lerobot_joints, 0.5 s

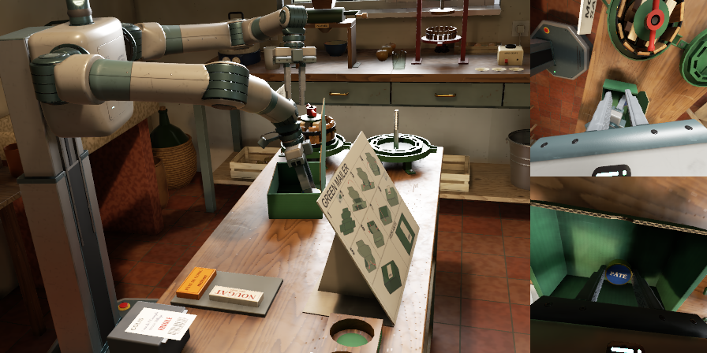R joints 89 9 -117 86 -106 60 -94, 665 13 21, 26 0 -97, 0 100 0, 57. L joints 81 45 -70 101 95 -93 -15, 615 211 246, 0 -26 -96, 94 32 -9, 30. Torso joints 736. Base. Camera 784 -1560 747, -15 91 -39, 99 13 -7
{"right_j1.pos": 89.0, "right_j2.pos": 8.5, "right_j3.pos": -117.4, "right_j4.pos": 86.2, "right_j5.pos": -106.5, "right_j6.pos": 60.1, "right_j7.pos": -93.9, "right_grip.pos": 44, "left_j1.pos": 81.3, "left_j2.pos": 45.1, "left_j3.pos": -69.7, "left_j4.pos": 100.7, "left_j5.pos": 95.3, "left_j6.pos": -92.5, "left_j7.pos": -15.1, "left_grip.pos": 23, "t1.pos": 736.1, "forward.pos": 0.0, "left.pos": 0.0, "turn_left.pos": 0.0}

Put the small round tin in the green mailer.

{"right_j1.pos": 89.0, "right_j2.pos": 8.7, "right_j3.pos": -117.4, "right_j4.pos": 86.3, "right_j5.pos": -106.4, "right_j6.pos": 60.1, "right_j7.pos": -94.0, "right_grip.pos": 56, "left_j1.pos": 81.3, "left_j2.pos": 45.1, "left_j3.pos": -69.7, "left_j4.pos": 100.7, "left_j5.pos": 95.3, "left_j6.pos": -92.5, "left_j7.pos": -15.1, "left_grip.pos": 23, "t1.pos": 736.1, "forward.pos": 0.0, "left.pos": 0.0, "turn_left.pos": 0.0}
